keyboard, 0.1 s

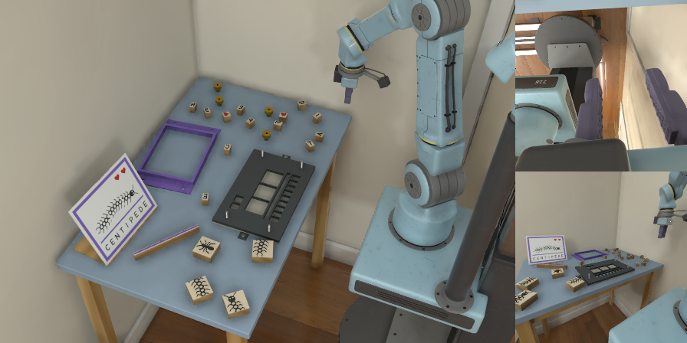R 246 1128 1374, 1 100 0, 22 0 98, 38. Base. Camera 1331, 0 72 70, 100 0 0

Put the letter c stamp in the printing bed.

> a26 f8 s2
